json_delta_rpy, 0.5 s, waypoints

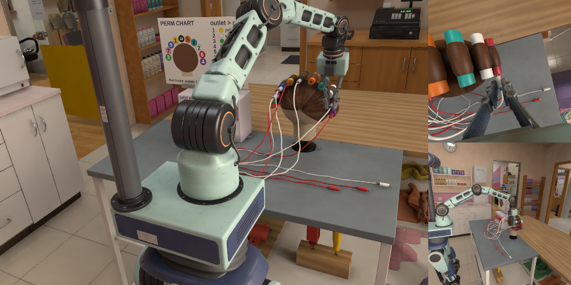R 708 -132 228, 16 1 -99, 0 -100 -1, 12. Base. Camera -581 -360 702, 79 44 -43, 45 -89 -8

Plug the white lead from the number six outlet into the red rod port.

{"arm": {"position": {"x": 12.3, "y": 0.5, "z": 1.0}, "rotation": {"roll": 0.0, "pitch": -0.1, "yaw": 0.1}, "grip": 0.05}, "base": {"forward": 0.1, "left": -0.1, "turn_left": 0.0}}
